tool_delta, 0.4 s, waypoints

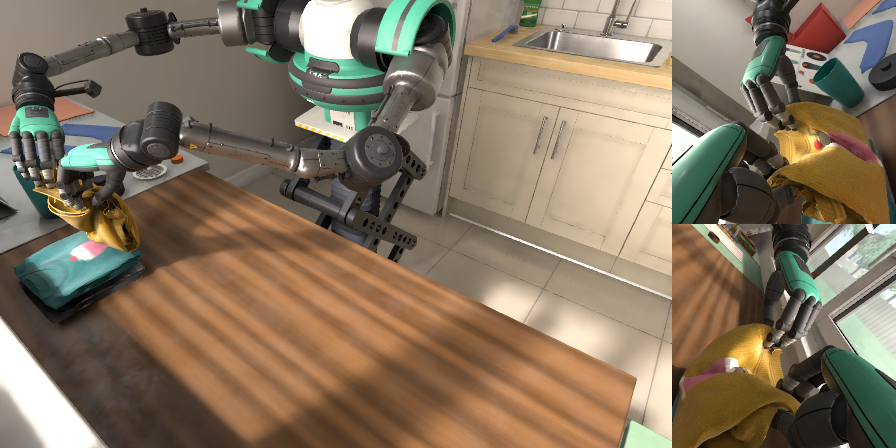R -506 388 691, 4 92 -40, 54 -36 -77, 3, tips 18 42 123, 23 61 126, 4 59 126, -13 52 122, -28 54 109. L -407 388 622, -40 92 -3, 86 36 -36, 0, tips 15 -44 122, 20 -60 126, 4 -56 125, -13 -51 122, -28 -53 109. Base. Camera 563, 0 58 82, 100 0 0

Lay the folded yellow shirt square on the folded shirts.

R463494563504489505497t501525487i497480492m500490496r500499500l500501500 L460505561496489495500t503477489i500520492m501508496r500500500l500499500 B500500500
